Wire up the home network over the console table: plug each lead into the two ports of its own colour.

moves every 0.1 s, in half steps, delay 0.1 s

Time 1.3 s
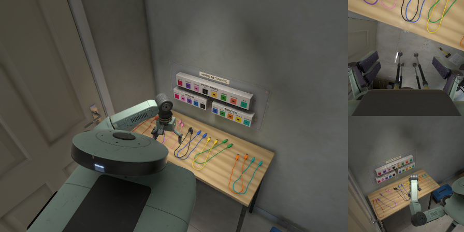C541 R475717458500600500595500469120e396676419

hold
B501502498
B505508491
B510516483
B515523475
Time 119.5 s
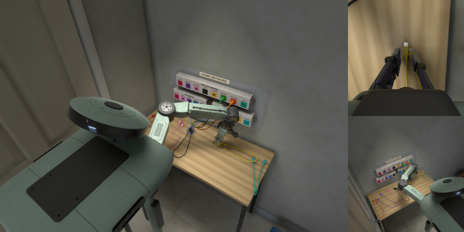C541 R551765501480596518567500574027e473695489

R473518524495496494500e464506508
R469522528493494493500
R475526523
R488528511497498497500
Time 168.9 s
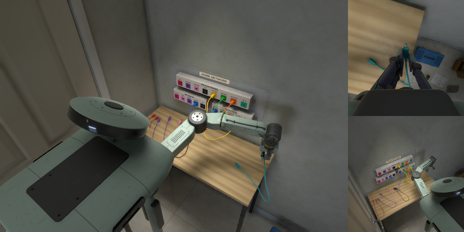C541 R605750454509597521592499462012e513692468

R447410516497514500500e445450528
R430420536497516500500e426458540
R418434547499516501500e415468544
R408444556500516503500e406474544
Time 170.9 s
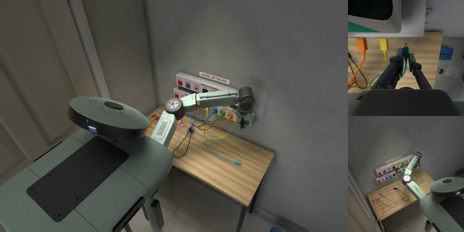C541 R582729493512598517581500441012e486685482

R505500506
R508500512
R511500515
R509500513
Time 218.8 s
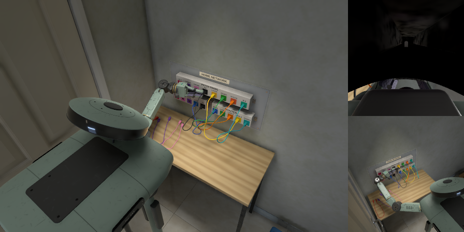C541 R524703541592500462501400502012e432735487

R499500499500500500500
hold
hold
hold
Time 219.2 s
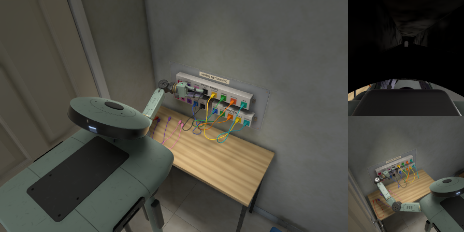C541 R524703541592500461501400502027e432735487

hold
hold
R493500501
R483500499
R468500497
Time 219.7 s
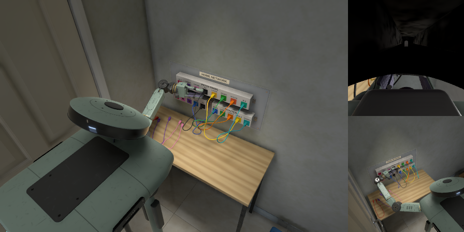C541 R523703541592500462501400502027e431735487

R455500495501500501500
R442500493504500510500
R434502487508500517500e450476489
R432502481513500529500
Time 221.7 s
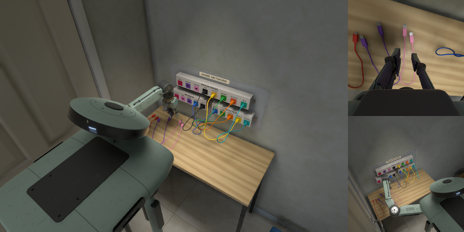C541 R482750547512598513590495458027e410708481

R531514547505500506500e550490525
R526504538
R517502522
R509498510
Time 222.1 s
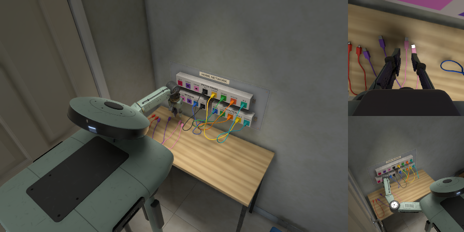C541 R487754554507599515591500458027e417707484

R503498503
hold
hold
R501512504
R504526510500500500497
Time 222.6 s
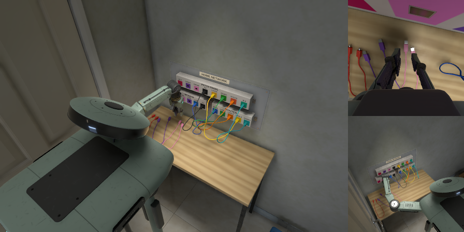C541 R488754556508598516591500458027e419707485

R509544516
R512552519503502500495
R510556520504502499500e510524505
R506554519
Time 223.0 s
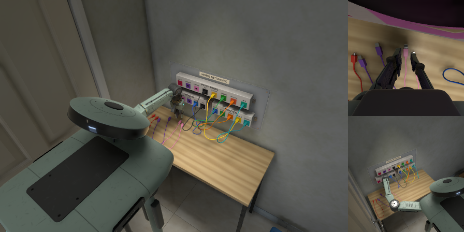C541 R490764560508598516590500457022e421712487

R504546510
R501534504
R494520503501498499500
R487512504500496500500
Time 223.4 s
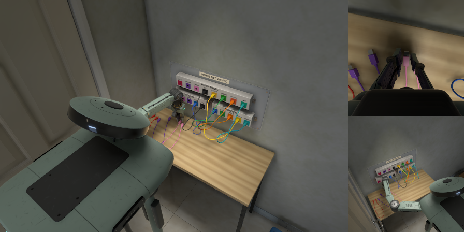C541 R491773562508598517590500457022e422717487

R483504505500494500500
R484502506500492500500
R490500504
hold
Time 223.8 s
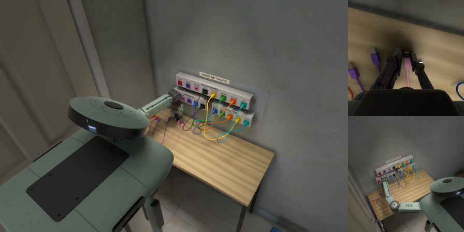C541 R488774563508598518592500461022e421717486

hold
hold
R502500496501496499500
R500500492503492500500
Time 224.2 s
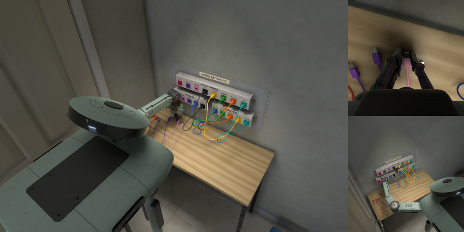C541 R488774562508598518593500462022e420717486

R497500481503492500500
R493500474e474494489
R493500474
R493500480
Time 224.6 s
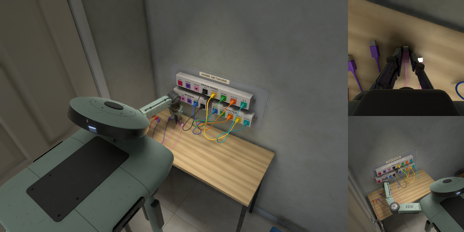C541 R486774558507598520594500466022e416717484

hold
R497500497
hold
R500500500500498500478
hold
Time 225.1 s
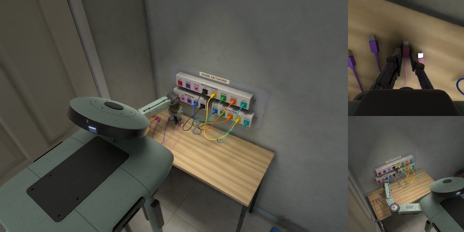C541 R486774556507598520594500466022e415717484

hold
hold
hold
hold
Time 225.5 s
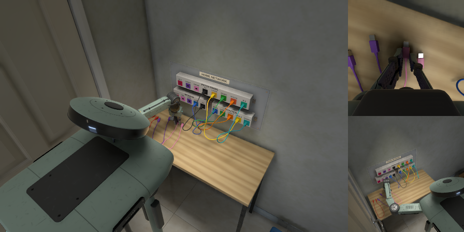C541 R486774557507598520594500466015e415717484

hold
hold
hold
hold
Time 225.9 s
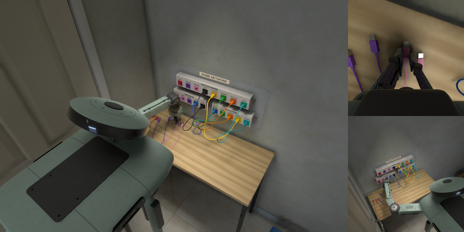C541 R486774557507598520594500466015e415717484

R500492500
R500480500
R497464494
R493452490
R483442478500502500500
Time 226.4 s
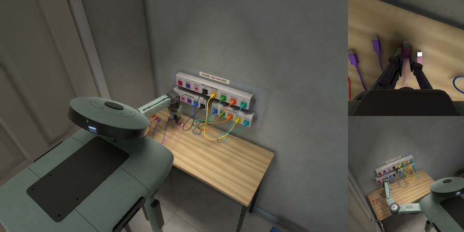C541 R485768556507598520594500466015e414714483

R474434465e462464478
R471424456500508497500e453464472
R477416456502514496500e460464474
R488400465503522495500e467464476
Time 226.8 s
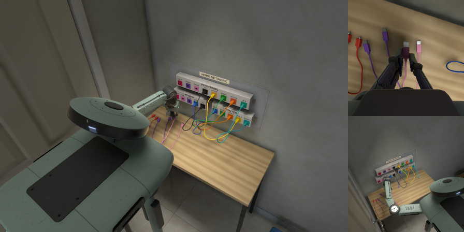C541 R480753548509597521593499462015e405707478

R498382477506530492500e481458482
R508370485509536492500e491456487
R511368488510536491500e502454493
R512366489513536491500e506454495
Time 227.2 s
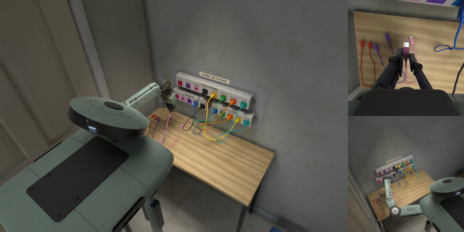C541 R480727543519595523582498442015e402697475

R510368491515534489500e505460493
R509368489519526485500e499466490
R506366486522520480500e491472484
R499364484525512474500e480480478
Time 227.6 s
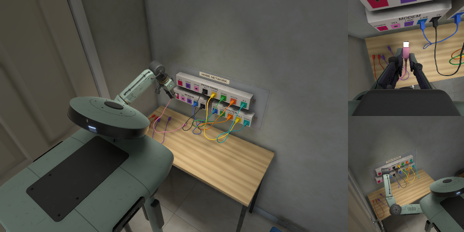C541 R482698541534590529567499425015e402689472

R497364484529506469500e476486476
R495366486529502466500e477490478
R496364487526500466500e484490482
R498366491523500469500e496482490
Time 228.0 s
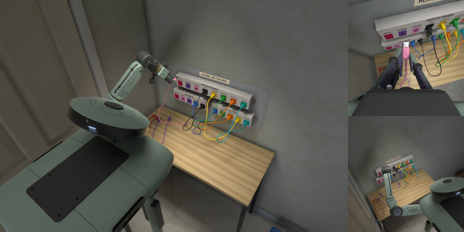C541 R482669537553572544563501422015e398686468

R499364496523500471500e506474495
R500364500521500473500e516464497
R501366501518500475500e523460498
R503380503517500480500e526460499
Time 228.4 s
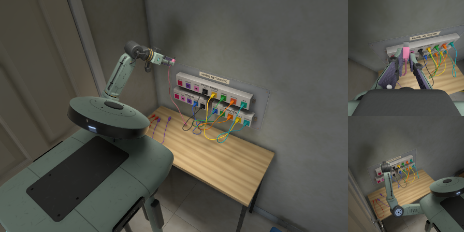C541 R481639536567552553562500422015e401678467

R503396503515498481500e521466497
R501428501512498486500
R500454503508498490500
R500478503
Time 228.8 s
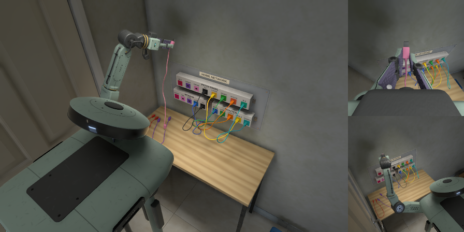C541 R482619536571539558563500422015e405672467

hold
hold
hold
hold
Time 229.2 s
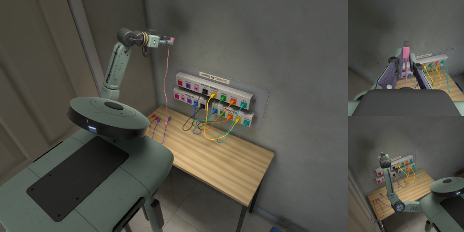C541 R482618536572538558563500422015e405672467

hold
hold
hold
hold
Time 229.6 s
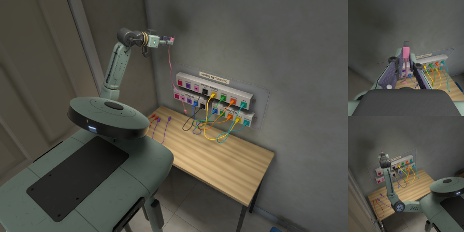C541 R482618536572538558563500422015e405672467

hold
hold
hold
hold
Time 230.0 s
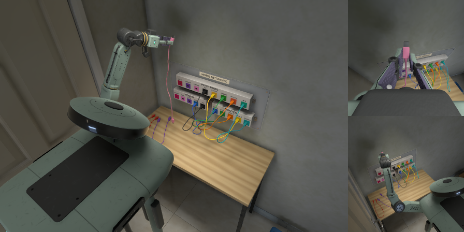C541 R482618536572538558563500422015e405672467

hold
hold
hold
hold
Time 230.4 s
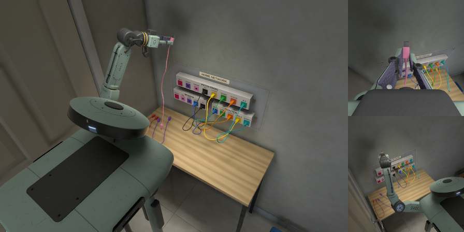C541 R482618536572538558563500422015e405672467

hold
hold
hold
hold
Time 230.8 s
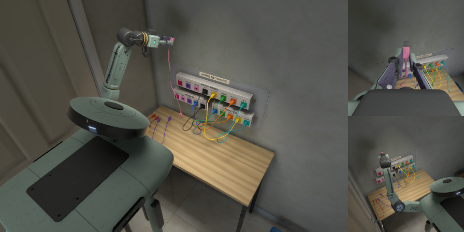C541 R482618536572538558563500422015e405672467

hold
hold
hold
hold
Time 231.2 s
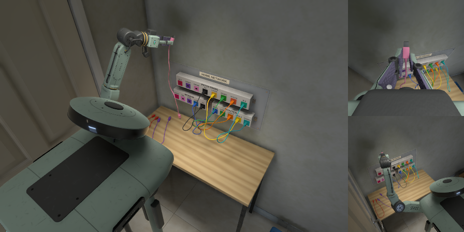C541 R482618536572538558563500422015e405672467

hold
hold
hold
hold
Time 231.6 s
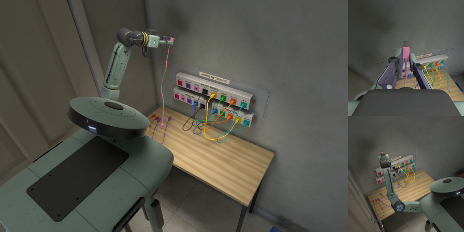C541 R482618536572538558563500422015e405672467

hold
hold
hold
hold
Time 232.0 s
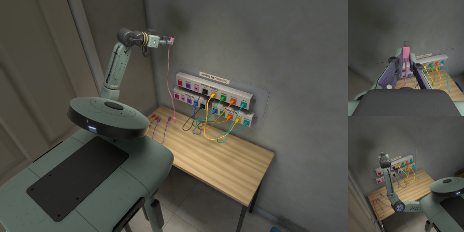C541 R482618536572538558563500422015e405672467

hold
R499500493
R498500483501502499500
R498500467500504500500
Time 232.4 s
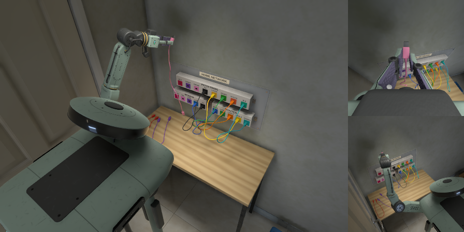C541 R482618536572538558563500422015e405672466

R498500456500506500500
R503500446500506500500
R512500444500508500500e484502488
R527500443499510501500e493498493
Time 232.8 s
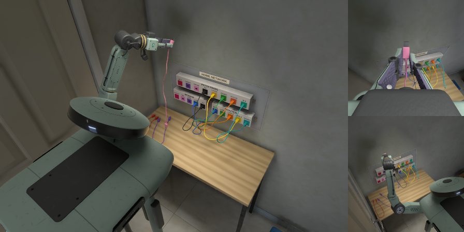C541 R482618525574537556560500420015e401674464

R540500445499512501500e503496500
R548500443500514500500e507498505
R550500439500514500500e508498506
R545504433500514500500e504500504
